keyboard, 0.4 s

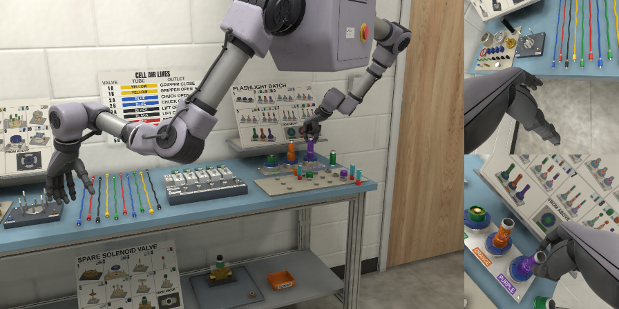R 341 415 1632, 0 100 0, -55 0 84, 12, tips 15 27 125, 22 65 126, 5 43 74, -11 40 66, -27 38 60. L -431 381 963, 32 93 -19, 78 -37 -51, 96, tips 15 12 123, 26 -105 124, 5 -106 125, -16 -106 122, -40 -102 103. Base. Camera 1402, -1 28 96, 100 3 0

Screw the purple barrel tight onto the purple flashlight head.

R> d1 e19 x12 thumb 1 9 -3 index -1 -8 -4 middle 0 0 -3 ring 0 0 -2 little 0 0 -2
